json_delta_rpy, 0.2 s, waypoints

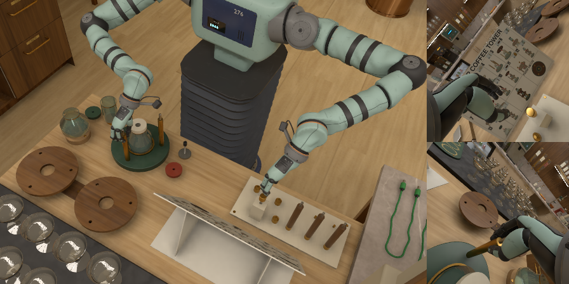R 473 -130 151, 0 1 -100, 99 -14 -1, 9, tips 12 28 104, 20 49 105, 4 50 105. L 421 358 230, 0 0 -100, -98 21 0, 30, tips 10 -18 104, 17 -61 106, 3 -61 105. Base. Camera 1005 438 1115, -56 -26 -79, -51 85 8

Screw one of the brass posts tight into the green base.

{"right": {"position": {"x": 1.5, "y": -0.7, "z": 0.1}, "rotation": {"roll": -0.5, "pitch": -0.1, "yaw": -41.3}, "grip": 0.00, "thumb": {"thumb_x": 4.9, "thumb_y": 23.1, "thumb_z": -10.0}, "index": {"index_x": -3.0, "index_y": -17.0, "index_z": -8.0}, "middle": {"middle_x": 0.4, "middle_y": -9.0, "middle_z": -4.5}}, "left": {"position": {"x": 0.1, "y": 0.0, "z": 0.3}, "rotation": {"roll": 0.1, "pitch": 0.3, "yaw": 0.0}, "thumb": {"thumb_x": 0.1, "thumb_y": 0.0, "thumb_z": 0.1}, "middle": {"middle_x": 0.9, "middle_y": -0.3, "middle_z": 0.6}}, "base": {"forward": -0.5, "left": 0.6, "turn_left": 0.1}}
